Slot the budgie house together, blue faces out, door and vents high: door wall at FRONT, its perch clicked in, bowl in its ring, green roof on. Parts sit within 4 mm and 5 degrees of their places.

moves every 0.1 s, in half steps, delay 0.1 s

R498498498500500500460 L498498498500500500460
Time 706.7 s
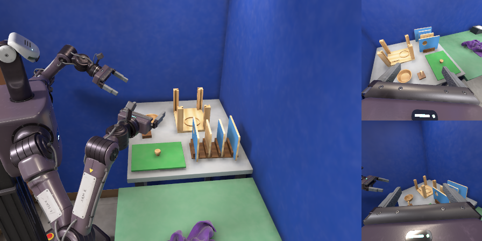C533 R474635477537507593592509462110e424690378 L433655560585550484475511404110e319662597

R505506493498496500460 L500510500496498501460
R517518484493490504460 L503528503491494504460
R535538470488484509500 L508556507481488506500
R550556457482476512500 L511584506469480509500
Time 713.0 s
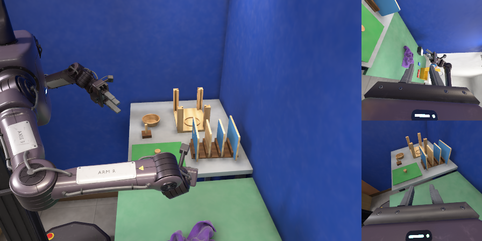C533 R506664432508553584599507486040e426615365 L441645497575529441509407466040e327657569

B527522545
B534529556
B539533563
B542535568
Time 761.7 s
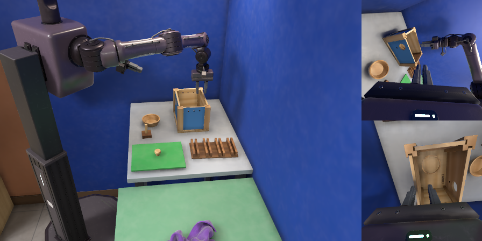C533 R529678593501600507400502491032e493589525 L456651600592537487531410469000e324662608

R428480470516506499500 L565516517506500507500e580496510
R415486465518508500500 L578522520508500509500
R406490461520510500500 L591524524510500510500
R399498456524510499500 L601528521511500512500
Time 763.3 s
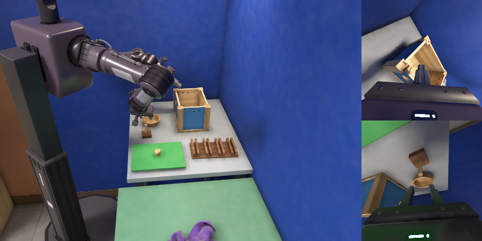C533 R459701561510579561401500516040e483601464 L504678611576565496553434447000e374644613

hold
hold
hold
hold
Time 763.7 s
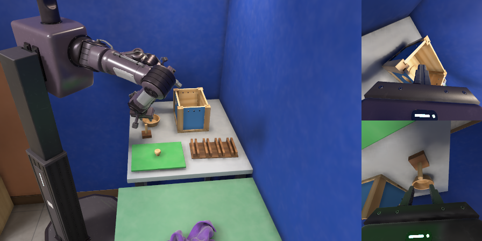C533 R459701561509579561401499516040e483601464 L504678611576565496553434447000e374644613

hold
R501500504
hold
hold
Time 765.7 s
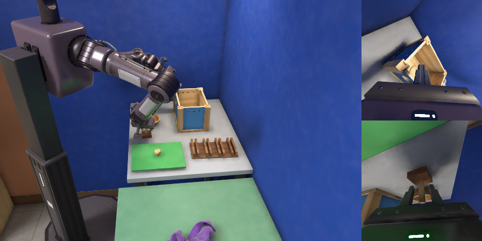C533 R460717562509579561401499516040e487610473 L504678611576565496553434447000e374644613

hold
hold
hold
hold
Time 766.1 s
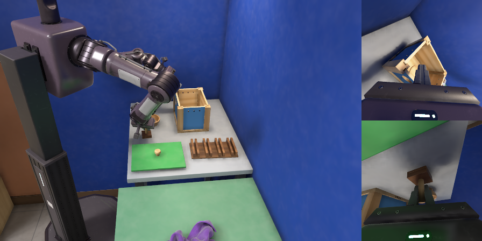C533 R460717562509579561401499516013e487610473 L504678611576565496553434447000e374644613

hold
hold
R496474501
R498452502501498496500
R506450517499490478500
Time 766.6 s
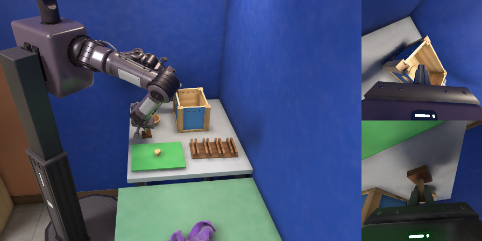C533 R460713562509578561401500516013e486608471 L504678611576565496553434447000e374644613

R514460536498480462500
R521476551497474449500
R526490556495470440500
R526498556491470439500
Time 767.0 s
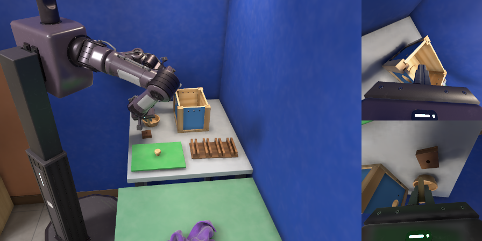C533 R463706569521575563403525502013e487610474 L504678611576565496553434447000e374644613

R524502554489472439500e513546581
R524504554487474437500e509546592
R524504554482476436500e498552588
R523504552478478437500e489552584
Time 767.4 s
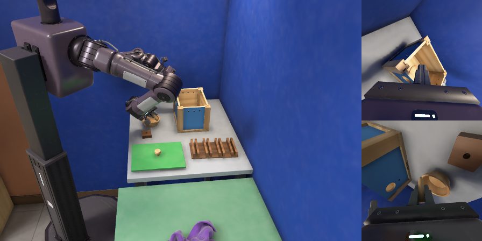C533 R470707583543564563432569476013e490623496 L504678611576565496553434447000e374644613

R523504552476478438500e483550581 Le503502493
R524504554473480438500e476546581
R525504552471484441500e471546574
R528504547472486447500e473532567
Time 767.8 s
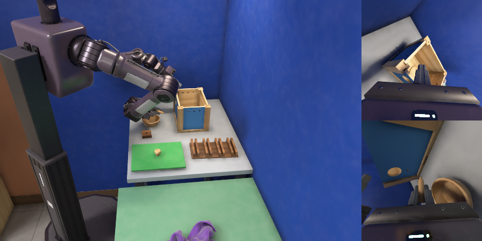C533 R476709596561552560475585453013e484633514 L504678611576565496553434447000e374645612

R531506540476490454500 L496500499
R533504532480494465500 L496516499
R533504522485496477500 L496536501
R531508512491498488500 L494536499
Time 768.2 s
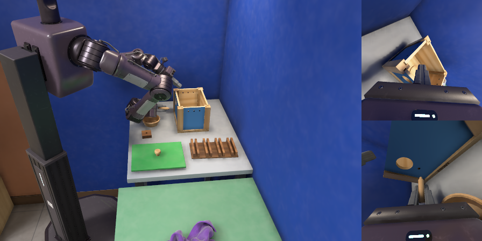C533 R483710604571541557502579439013e481636523 L504680611576564496553434447000e374645612

R526508507497498495500 L491522498
R515504501 L489514498
L487510499
hold
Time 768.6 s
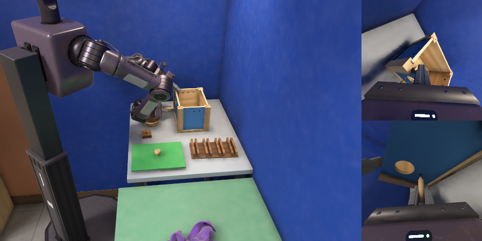C533 R489712606573539557508577436013e481636522 L503686611576564496553434447000e372647612

L492506500500500500500
hold
hold
hold
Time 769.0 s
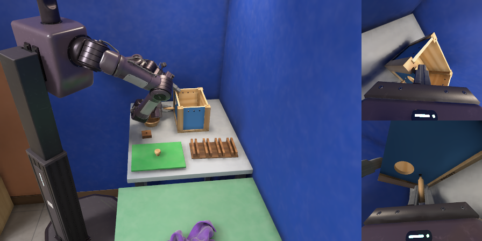C533 R489712606572539557508577436013e481636522 L503686611577563496552433447000e371647612

hold
R496496499
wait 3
R500496500
R504496501
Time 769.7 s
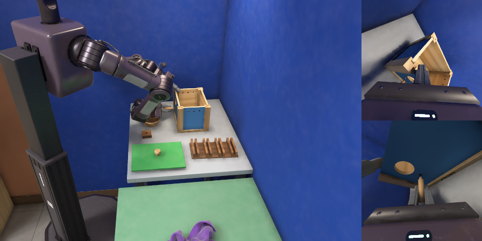C533 R489712606572539557508577436013e482636522 L503686611577563496552433447000e371647612

R506498501
R506498501
R506498501
R506498501
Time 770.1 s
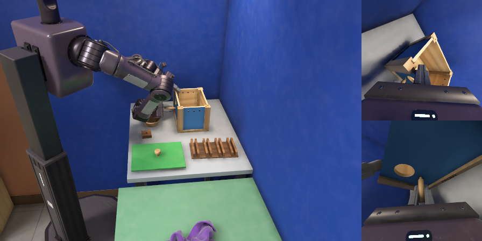C533 R491712606572539557508577436013e482635521 L503686611577563496552433447000e371647612

R508496500 L490508500
R510496500 L487510499
hold
R508496500
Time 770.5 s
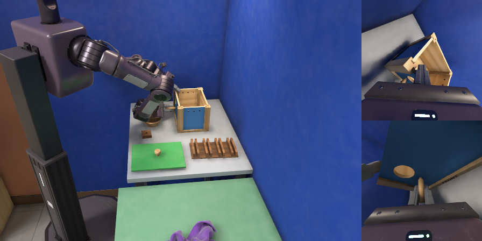C533 R492712606572540557508577436013e482635520 L503686611578563496552433447000e371647612

L487512499501500504500
hold
R508496500
R513496501 L485514499
R519496502
R523496503 L484518499
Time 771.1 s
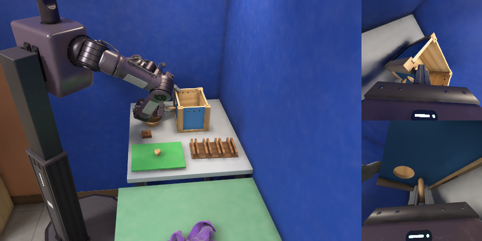C533 R492712606572540557508577436013e483635519 L503686611578562496552432447000e371648612

R527496502 L483518497
R521496502 L483520497
hold
hold
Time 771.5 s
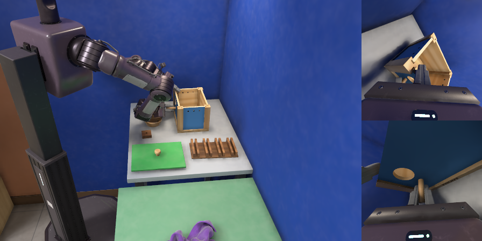C533 R493712606572540557508577436013e483635519 L503686611579562497551432447000e371648612

R515496501 L490514500
R506496501 L494508499
R498496498500500500500 L498500500
R491498498 L502494502
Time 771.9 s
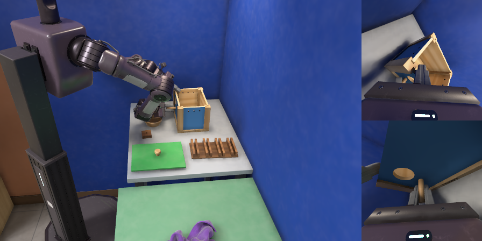C533 R493712606572540557508577436013e483635519 L503686611577563496552433447000e371647612

R489498498
hold
hold
hold
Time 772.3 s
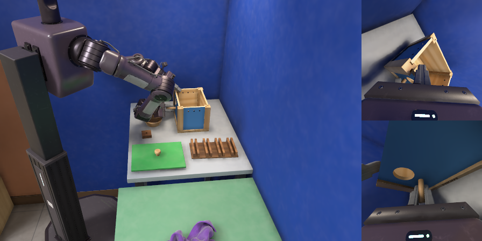C533 R493712606572540557508577436013e483635519 L504686612577564496553434447000e373646612

hold
hold
L496496499
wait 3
R491498498500500500519 L494480499
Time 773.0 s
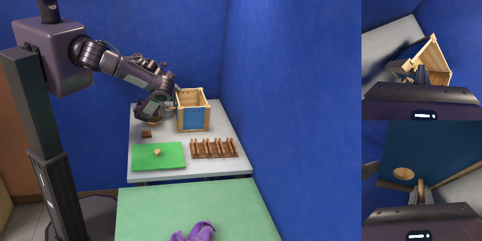C533 R493712606572540557508577436013e483635519 L504685612577564496553434447000e372646612

L494464499
L496474501
hold
hold
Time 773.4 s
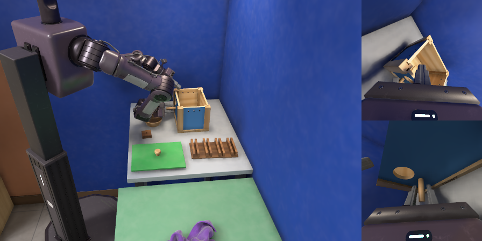C533 R492712606572540557508577436032e483635519 L503681612577564496553434447000e372646613

L498498498
R498498500
hold
hold
hold
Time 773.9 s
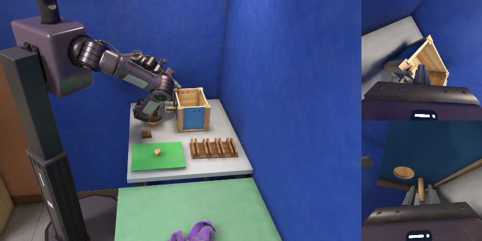C533 R493712606572540557508577436032e483635519 L504681612577564496553434447000e373646613

hold
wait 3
R481486490 L496476501
R466474477498498498500 L496450499500498498500
R458468468489494496500e509488494 L494420499494492491500
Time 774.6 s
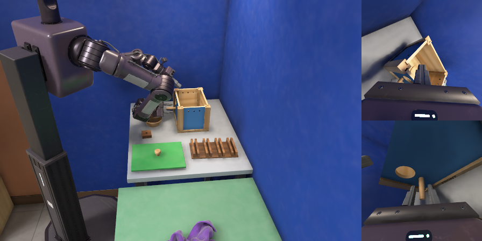C533 R490710605572540557508576436032e483635519 L504677612577564496553434447000e373645613

R456472466476488495500e511484485 L490400500484486483530
R462480473465480491500e518474478 L481388506476478474500e476524491
R471490478459474488500 L472386514473470469500e464534485
R473496481455468489500 L459390521473468469500e461534488
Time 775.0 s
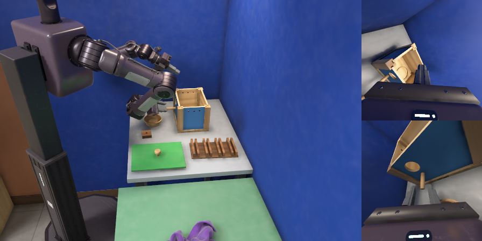C533 R482705597566550556523557421032e487628515 L500652613587549501546417468003e367650612

R474498483455464489500 L449394527478468472500e461528490
R476498483455462489500 L439400529480468476500e463524491
R476498483455460489500 L430406527483470479500e466520495
R476500483457458491500 L423414521486470483500e469516496
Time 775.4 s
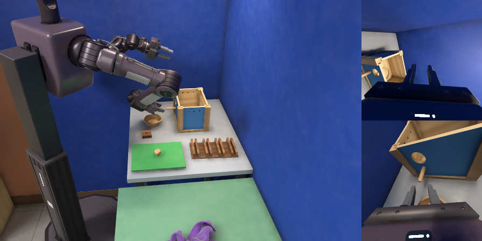C533 R477705594555564553551525418032e490623503 L487630619593533517534406492030e358656610

R476500483459456490500 L419422515487472486500
R478500482459456490500 L426434510489476488500
R478502482461454492500 L436448508492480491500
R478504482464452493500 L454464504494486493500
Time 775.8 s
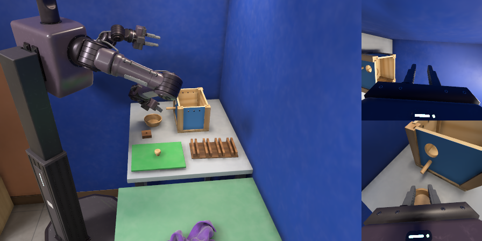C533 R473704591545575550574500433032e490621497 L473616622592526530526404505030e353658610

R478502482464450495500 L469478500497492497500
R480500482466448495500 L484488499500496498500
R480500482468448495500
R478502482471446496500
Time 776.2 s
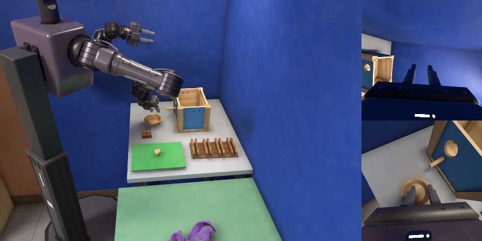C533 R468705587528586542595482474032e491618496 L467612622590525535523403508030e350657613

R478500484473444498500
R478500482477444497500
R476500483479444498500
R478500482480444500500
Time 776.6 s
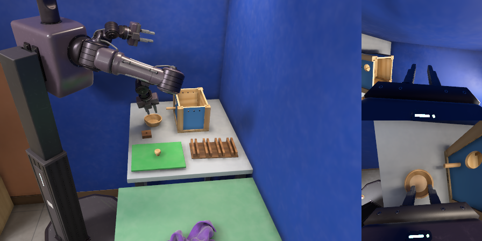C533 R464705583513593535595479521032e492615497 L467612622590525535523403508030e350657613

R478500484482446502500
R479502486486448503500
R481504486489450504500
R483506485491452504500
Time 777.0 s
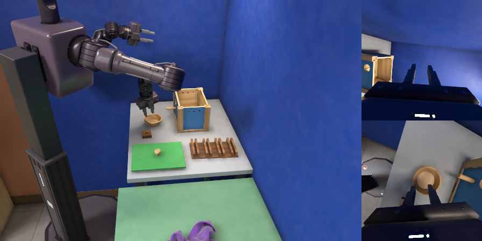C533 R460706580500596527582484555032e493614499 L467612622590525535523403508030e350657613

R483508487493456504500
R486516493495470503500
R491520496498486502500
R495514497
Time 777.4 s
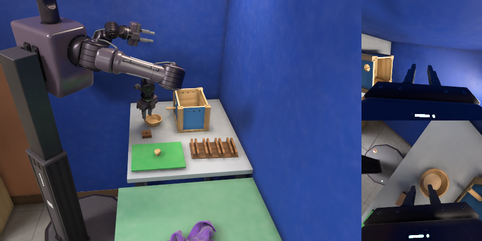C533 R458709578491597521563489577032e493613500 L467612622590525535523403508030e350657613

hold
hold
hold
R498516500e499502515
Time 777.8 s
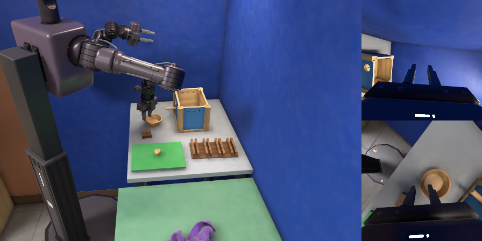C533 R458710578490597521563489577032e493614500 L467612622590525535523403508030e350657613

R498534502
R498538502
R498532500
R498518498
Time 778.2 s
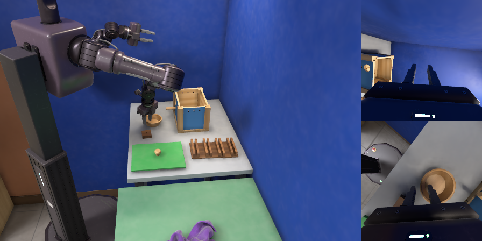C533 R458717578490597521563490577032e493616502 L467612622590525535523403508030e350657613

R498504498 L496498499
hold
R498498500500500498468
hold
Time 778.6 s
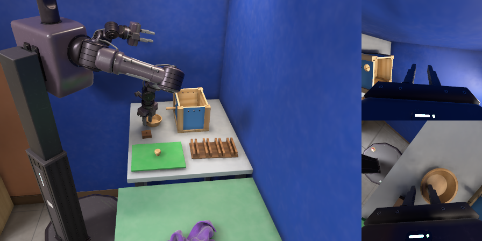C533 R458719578491597521563489577032e492617503 L467612622590525535523403508030e350657613

hold
hold
hold
hold
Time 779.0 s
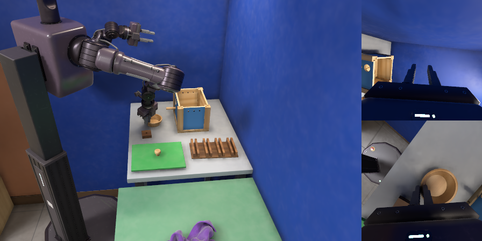C533 R458719578491597521563489577007e492617503 L467612622590525535523403508030e350657613

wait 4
R498500498
hold
hold
R498480498
R498452498
R498420500
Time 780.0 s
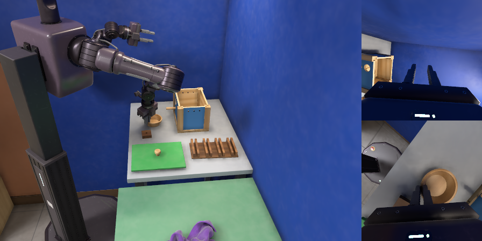C533 R458716578491597521563489577007e493615502 L468612622590525535523403508030e350657613

R500398500500502500500
R507386505500510500500
R516388509498520500500
R529402512498534500500
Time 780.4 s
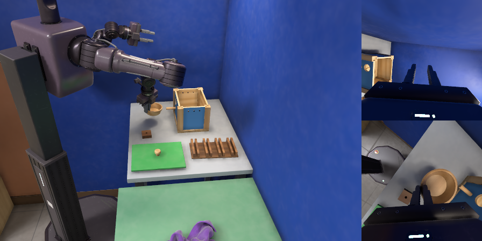C533 R459693579492597522567489573007e494606498 L467612622590525535523403508030e350657613

R542420516500546500500
R547440517500550500500
R547458517500550500500e503476514
R547472519500552498500e504474520
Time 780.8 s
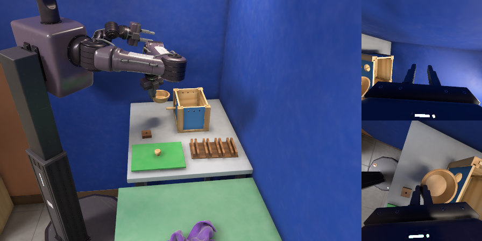C533 R469677582499597523588490546007e495601498 L468612622590525535523403508030e350658612

R547480517500552498500e503470524
R547484517500552498500e503474524
R547488517500552498500e502476526 Le502500500
R546494515500552498500e500478529
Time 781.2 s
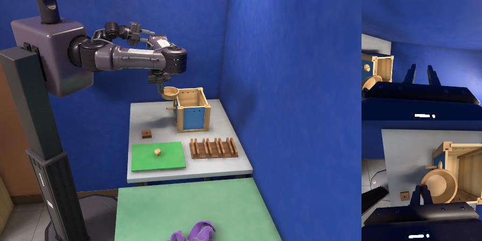C533 R479674585507597521599490512007e495596502 L467612622590525535523403508030e350657613

R546496515500552500500e499476533
R546498513500552500500e498470531
R546498513500552498500e497472535
R544498513500550498500e496480540
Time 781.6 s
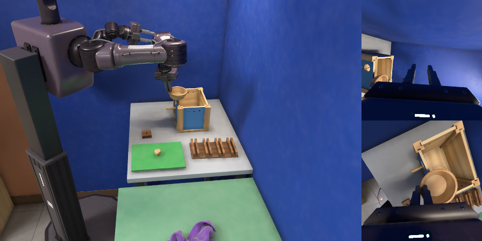C533 R490673589515598516596490472007e495590508 L467612622590525535523403508030e350658613

R544500513500550498500e494478540
R546500513500552498500e493480542
R544498513500552498500e491482545
R544498513500552498500e490492549
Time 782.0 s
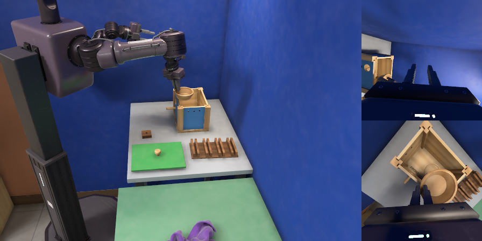C533 R502674592521598507574489433007e494584518 L467612622590525535523403508030e350657613

R544498513500552498500e490500547
R541502512500552498500e486494550
R541500512500550498500e482488557
R539500512500546498500e480492558
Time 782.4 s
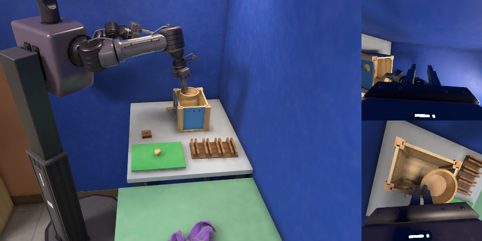C533 R513674596522597498541489410007e491582529 L468612622590525535523403508030e350657613

R535504511500542498500e480502551
R524508507500530500500
R513510501500518500500
R504506499500508498500
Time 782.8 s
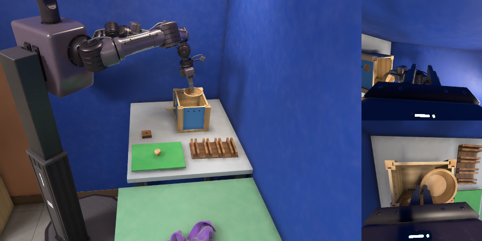C533 R520676598521597492515488402007e488584536 L467612622590525535523403508030e350657613

hold
hold
R495498497500500500500
R496500499
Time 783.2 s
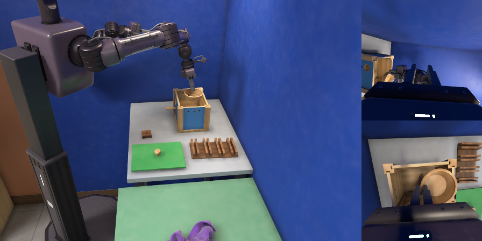C533 R520677598521597491513488402007e488584536 L467612622590525535523403508030e350657613

R496514499
R494532499498500500500
R495552497
R496568499
